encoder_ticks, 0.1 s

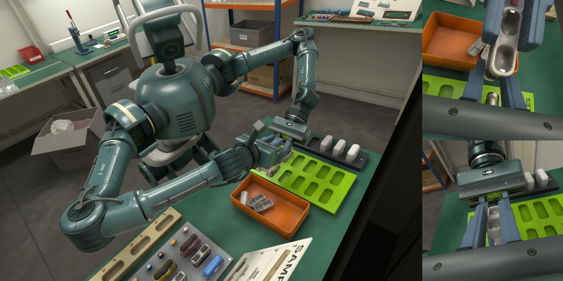R joints 95 47 -94 118 136 -26 133, 393 33 179, 0 94 -34, 100 0 0, 17. L joints 108 52 -115 119 -37 31 -59, 394 36 110, -1 -84 -54, -100 1 0, 21. Torso joints 266. Base. Camera 667 -430 643, -59 50 -63, 73 67 -15
3124,2577,984,3389,3598,1756,3558,17,3272,2642,745,3398,1622,2397,1373,21,266,0,0,2048

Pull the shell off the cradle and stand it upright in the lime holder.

3104,2581,1003,3393,3567,1749,3459,0,3269,2671,740,3398,1618,2419,1354,0,265,0,0,2048
